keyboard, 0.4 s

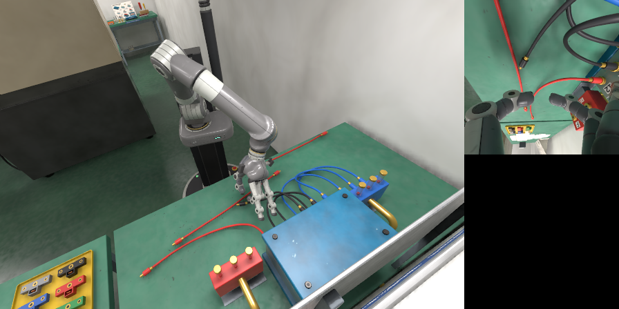R -34 694 471, -30 90 -32, 56 -10 -82, 26, tips 0 -25 158, 30 125 157, 0 23 160, -30 124 157. Base. Camera 811, -9 70 71, 99 12 0

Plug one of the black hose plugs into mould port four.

> a8 f25 w27 i4 e20 j3
